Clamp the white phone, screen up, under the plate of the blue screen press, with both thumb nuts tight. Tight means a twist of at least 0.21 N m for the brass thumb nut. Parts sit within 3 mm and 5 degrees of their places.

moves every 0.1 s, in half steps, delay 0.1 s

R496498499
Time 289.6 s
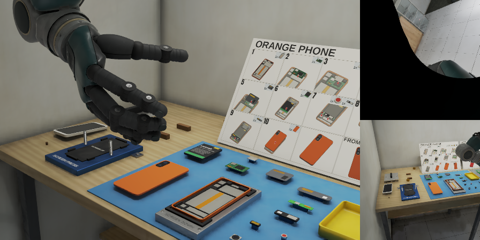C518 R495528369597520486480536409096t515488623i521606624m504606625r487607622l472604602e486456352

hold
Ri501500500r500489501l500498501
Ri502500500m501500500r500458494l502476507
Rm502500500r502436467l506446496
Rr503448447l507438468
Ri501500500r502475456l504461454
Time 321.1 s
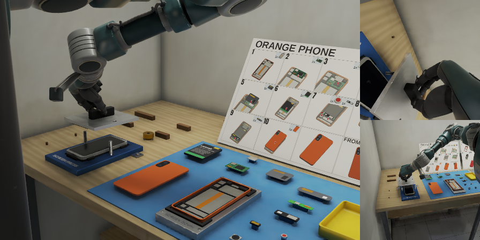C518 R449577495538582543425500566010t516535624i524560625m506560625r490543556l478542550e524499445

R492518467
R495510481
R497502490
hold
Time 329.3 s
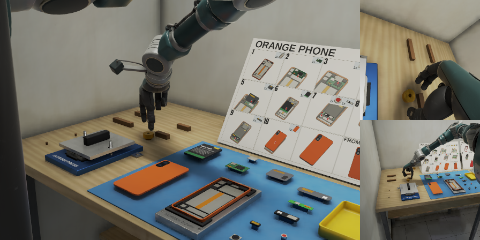C518 R478590517500600500477500597046t515514626i523582627m506568621r490541566l478539559e529496438

Rt500482497i494515496m501488468
Rt500490498m501499483
Rm501500493
hold
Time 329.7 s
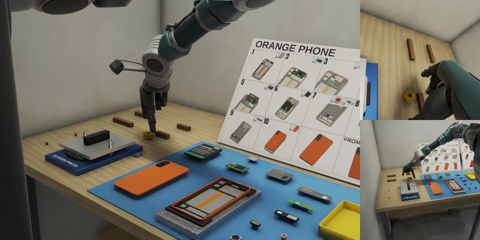C518 R478590517500600500477500597071t515488623i516604624m506544579r490541566l478539559e529496438

Rt500503501i500496501m500499497
R499504497t500509501i500491501
R496508499t500511501i500488501
R496512499t500511501i500491500
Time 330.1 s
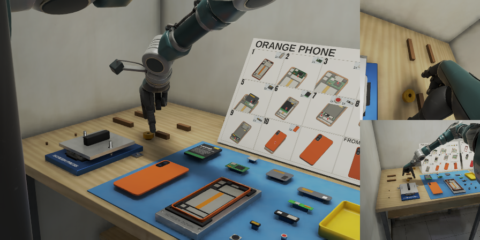C518 R478590517500600500477500597066t515491624i515600626m506544574r490541566l478539559e529496438

R496510500t500511500i500490500
R496510499t500512500i500489500
R496510499t500511500i500489500
R496510499t500511500i500490500
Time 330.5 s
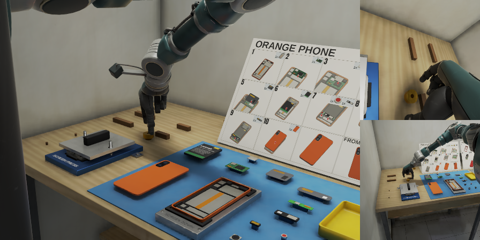C518 R478592517500600500477500597044t515506625i515586626m506544574r490541566l478539559e528497440

R496510499t500509500i500496500
R499510497t500502500i500496500
R499512497t500502500
R499512497i500496500
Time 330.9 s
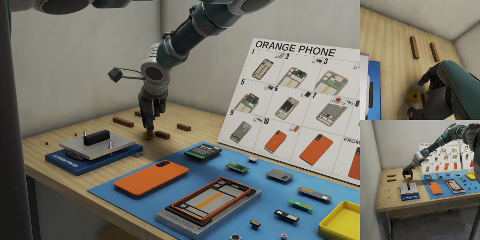C518 R477595517500600500477500597029t515516625i515577626m506544574r490541566l478539559e527498441

R497512497t500499500i500499500
R499510497t500502500
R501510498
R501510498
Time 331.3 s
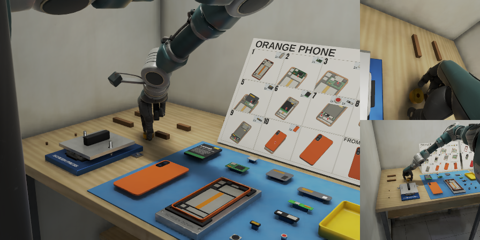C518 R477597517500600500477500597029t515516625i515575626m506544574r490541566l478539559e526498442

R499510497
R497510497
R499510497
R499498497
